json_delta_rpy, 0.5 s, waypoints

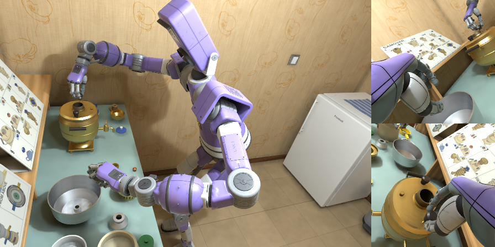R 561 -257 266, 0 -1 -100, 53 85 0, 17, tips 15 30 124, 24 63 125, 7 63 125, -10 42 56. L 509 233 201, 46 -45 -77, -54 54 -64, 34, tips 15 -23 124, 24 -71 125, 6 -71 125, -10 -40 66. Base. Camera 527 893 909, -35 -75 -56, -93 32 16

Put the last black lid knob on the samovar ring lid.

{"right": {"position": {"x": -0.8, "y": -0.9, "z": -11.2}, "rotation": {"roll": 0.0, "pitch": 0.0, "yaw": -0.4}, "grip": 0.03, "thumb": {"thumb_x": 1.8, "thumb_y": 17.0, "thumb_z": -5.0}, "index": {"index_x": -1.4, "index_y": -8.0, "index_z": -2.6}, "middle": {"middle_x": -0.4, "middle_y": -8.4, "middle_z": -3.5}, "ring": {"ring_x": 0.0, "ring_y": -0.4, "ring_z": 0.7}}, "left": {"position": {"x": -0.1, "y": -0.1, "z": 0.0}, "thumb": {"thumb_x": -0.1, "thumb_y": 0.0, "thumb_z": 0.0}, "index": {"index_x": 0.0, "index_y": 0.1, "index_z": 0.0}, "middle": {"middle_x": 0.4, "middle_y": -0.9, "middle_z": -0.3}, "ring": {"ring_x": 0.0, "ring_y": 0.0, "ring_z": 0.1}}, "base": {"forward": -0.1, "left": 0.0, "turn_left": 0.0}}
